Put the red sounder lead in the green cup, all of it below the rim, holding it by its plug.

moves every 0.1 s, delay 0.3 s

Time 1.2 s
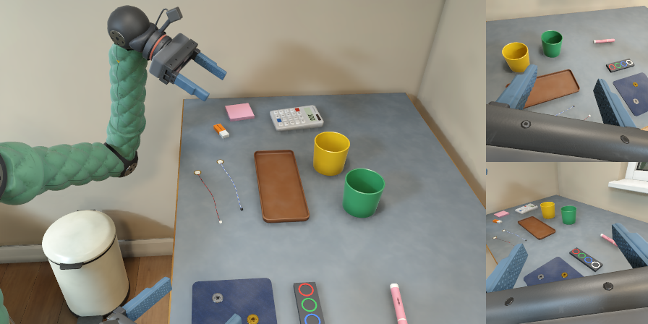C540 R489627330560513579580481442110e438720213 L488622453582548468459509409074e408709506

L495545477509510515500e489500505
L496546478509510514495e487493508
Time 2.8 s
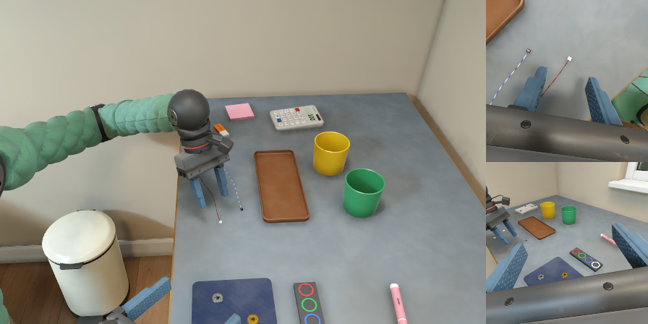C540 R489627330560513579580481442110e438719213 L486679430522593472422500437051e394688521

L498497498
L498496498
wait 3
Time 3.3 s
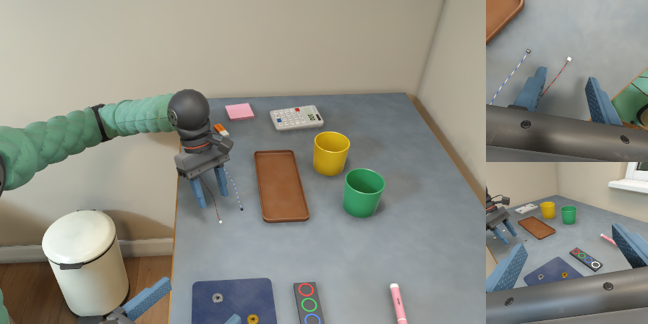C540 R489627330560513579580481442110e438719213 L486679430522593472422500437051e394688521

L501503496500500500493
L504507493500500500482
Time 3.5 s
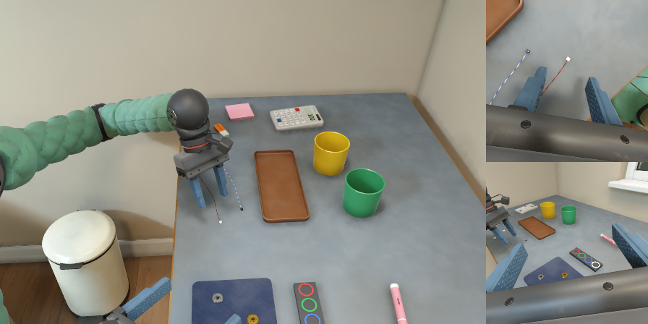C540 R489627330560513579580481442110e438719213 L486679430523593472422500437051e394688521

L506512490
L507514488500500500485
L506515489
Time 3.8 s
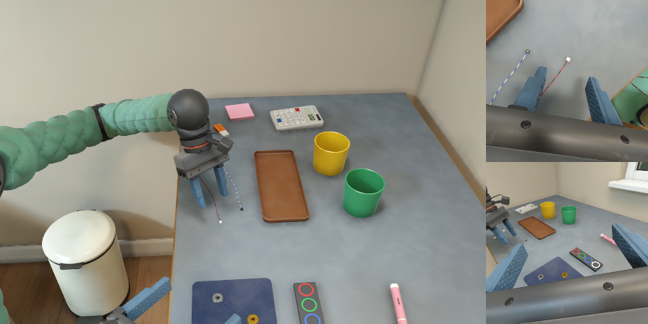C540 R489627330560513579580481442110e438719213 L486679430523593472422500437051e395688521

L505513492500500499496
L503511494
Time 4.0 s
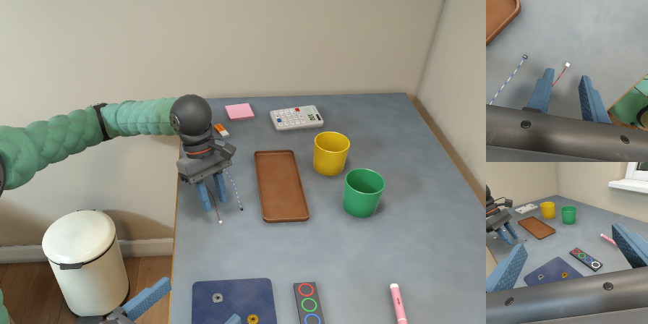C540 R489627330560513579580481442110e438719213 L488682427522593472422500437033e396687521

L501508495
L500505497
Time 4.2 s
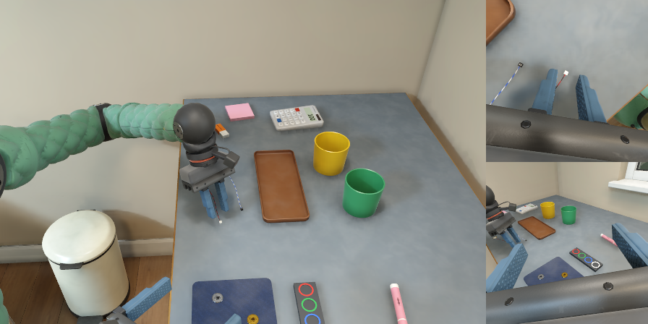C540 R489627330560513579580482442110e438719213 L489686425522593472422499437026e397687521

L500502498
L500500499
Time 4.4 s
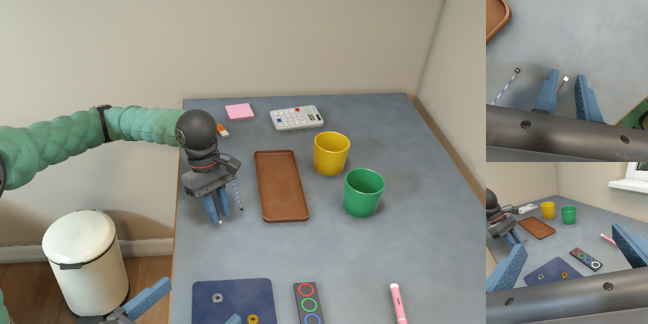C540 R489627330560513579580481442110e438719213 L490688424523593472422500437022e397688520

hold
hold
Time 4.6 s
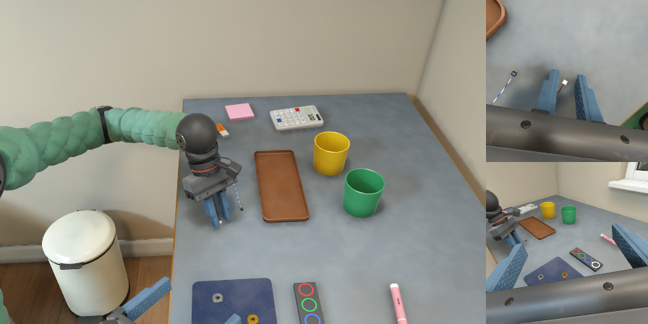C540 R489627330560513579580481442110e438719213 L490690423523593472422500437022e397689520

L499499500500500500478
hold
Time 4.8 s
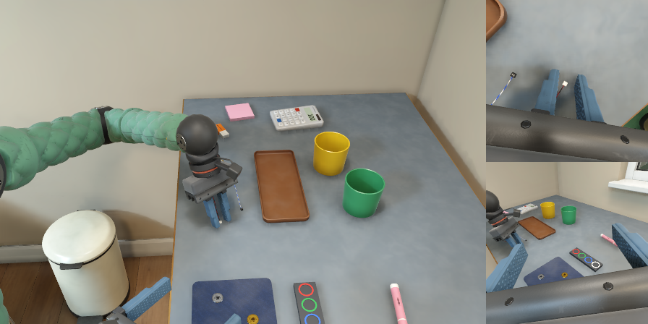C540 R489627330560513579580481442110e438719213 L491690423523593472422500437022e397689520

L499498499
hold
hold
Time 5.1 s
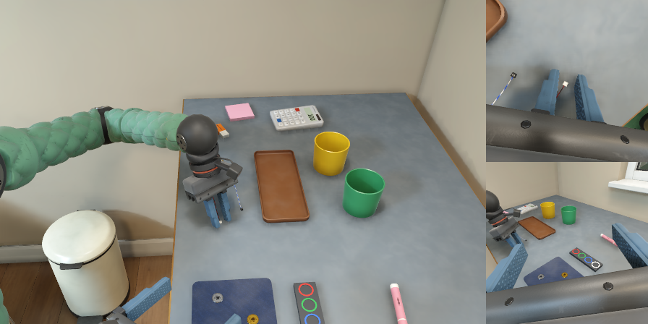C540 R489627330560513579580481442110e438719213 L491690423523593472422500437022e397689520

hold
hold
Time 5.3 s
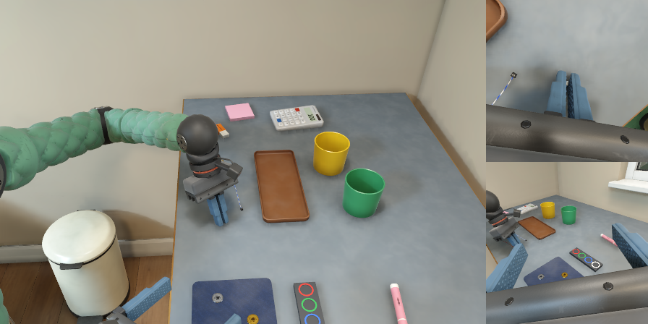C540 R489627330560513579580481442110e438719213 L491690423523593472422500437005e397689520

hold
L498494500
L498488501
L497479504
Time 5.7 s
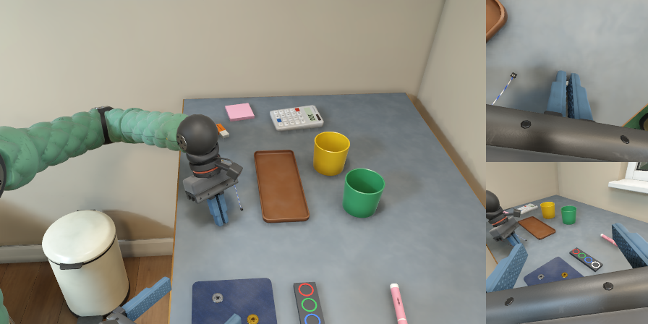C540 R489627330560513579580481442110e438719213 L491690423523593472422500437005e397689520

L495471509
L491463519e498489505
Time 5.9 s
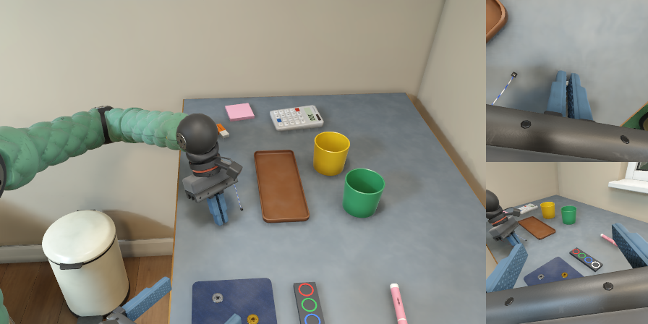C540 R489627330560513579580481442110e438719213 L490689423523593472422500437005e397689520

L488460528e491486507
L486459534e484483510
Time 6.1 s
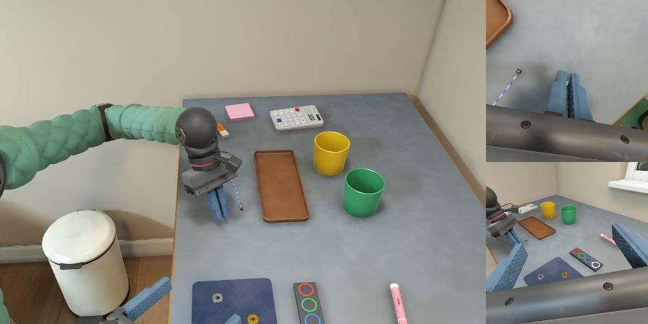C540 R489627330560513579580482442110e438719213 L490685424523593472422500437005e398687521

L484457538e479478512
L484458537e481479511
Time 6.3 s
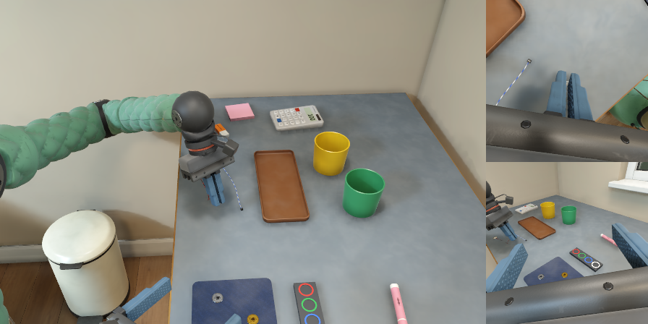C540 R489627330560513579580481442110e438719213 L488677429523593472422500437005e397685522

L485456535e484474511
L489452527501499501500e494471511
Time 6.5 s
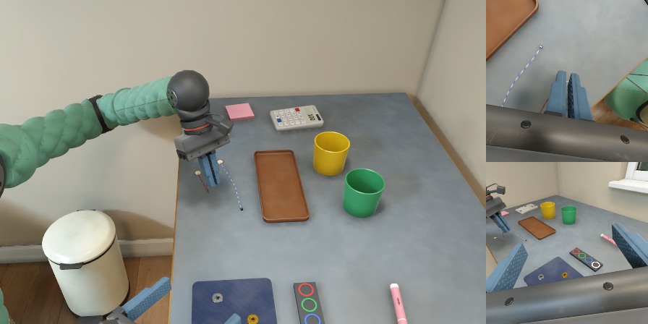C540 R489627330560513579580481442110e439719213 L485669437523593472422500437005e394682524

L492446520501498500500e504466509
L499442509500496500500
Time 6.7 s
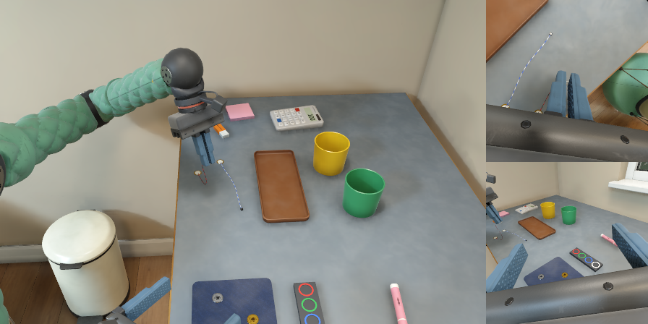C540 R489627330560513579580481442110e439720213 L482660444523593472422500437005e389679526

L506441501500495500500
L516445496500494499500
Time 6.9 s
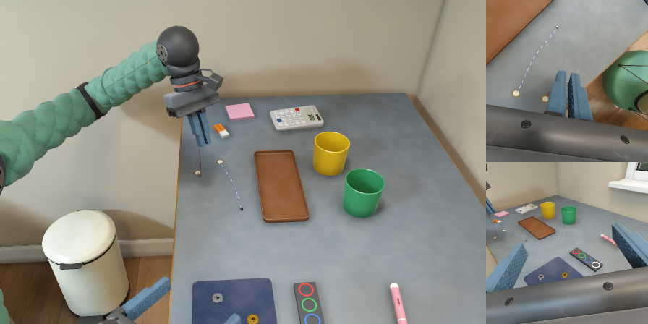C540 R489627330560513579580481442110e439720213 L480650450523593472423500436005e388674528

L526449495499493499500
L537457493499492499500
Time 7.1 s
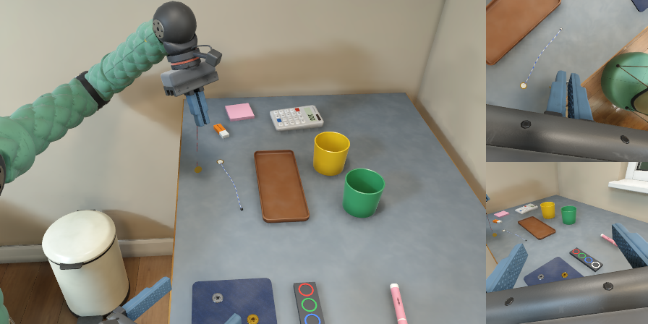C540 R489627330560513579580481442110e438720213 L481638451524593473425500434005e390666529

L545468492499491498500
L552477490499490498500
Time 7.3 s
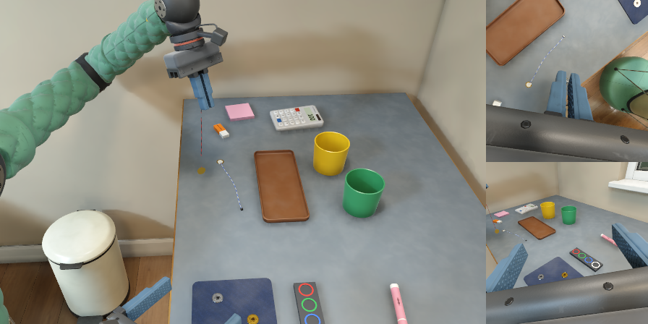C540 R489627330560513579580481442110e438720213 L485627451525593474428500430005e393652531

L555485490499490498500
L556492490499490497500
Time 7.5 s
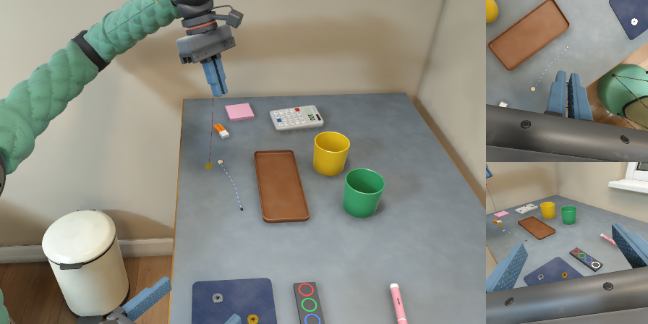C540 R489627330560513579580481442110e438720213 L493619449527593475432500427005e395636532

L557498490499490497500
L557501490499491497500e527448478
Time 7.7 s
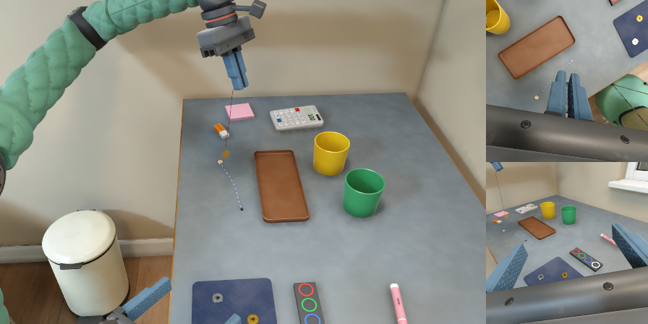C540 R489627330560513579580481442110e438720213 L504615447529593476438500422005e397620531

L557501490499491498500e532453475
L557501490499491498500e536457472
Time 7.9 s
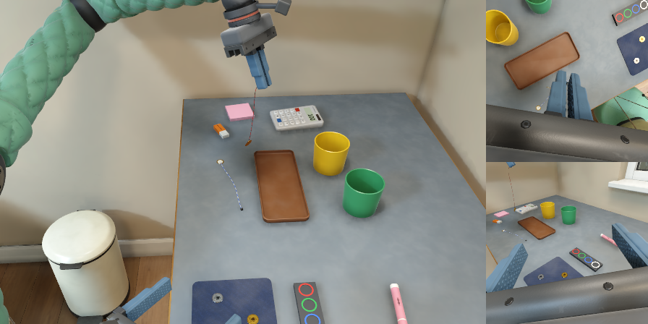C540 R489627330560513579580482442110e438720213 L516614446532592478443500418005e400605528

L555501490500492498500e538462470
L552501491500494498500e538469470
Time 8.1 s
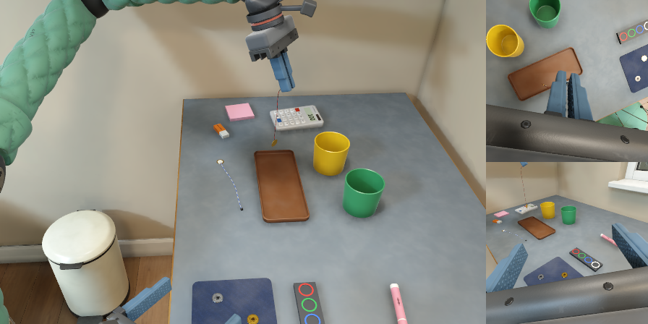C540 R489627330560513579580481442110e438719213 L528615444534592479449500414005e404594524

L548501491500495498500e538476471
L545501492499496498500
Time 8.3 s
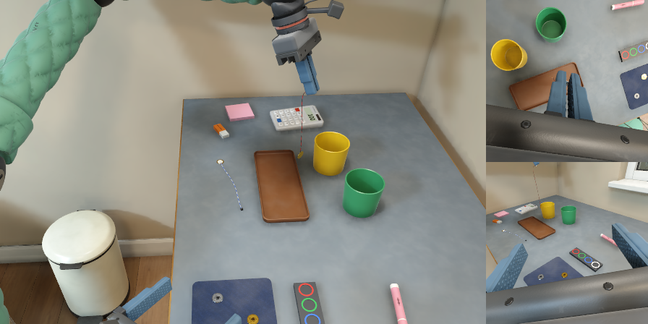C540 R489627330560513579580481442110e439719213 L540615442536591481454500411005e411585518

L540501493
L535501494500499499500
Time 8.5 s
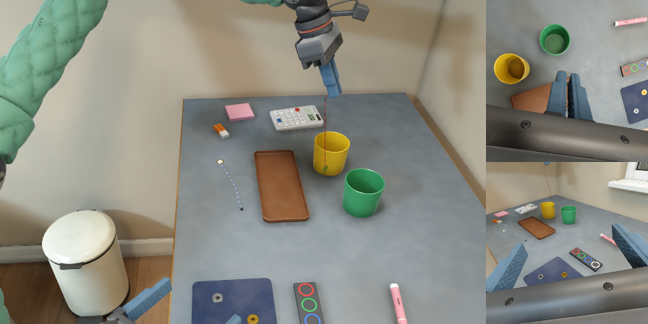C540 R489627330560513579580482442110e439719213 L551615440537591483458500409005e418578512

L531500494
L526500495
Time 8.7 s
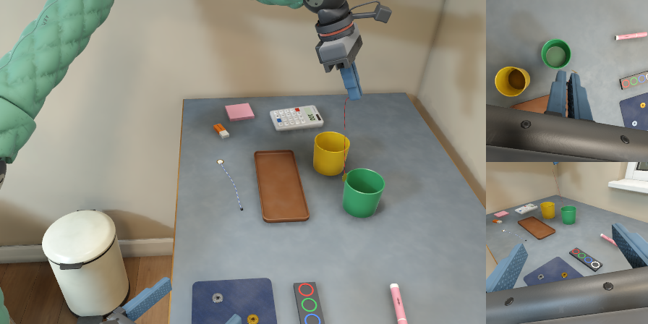C540 R489627330560513579580482442110e439719214 L558615439538591483460500408005e425573507

L521499495
L517499496e522502486
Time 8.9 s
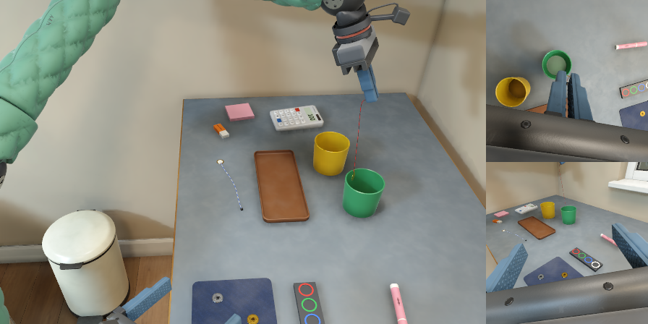C540 R489627330560513579580481442110e439719214 L568616437539591483461500408005e431570502

L513499497
L508499498
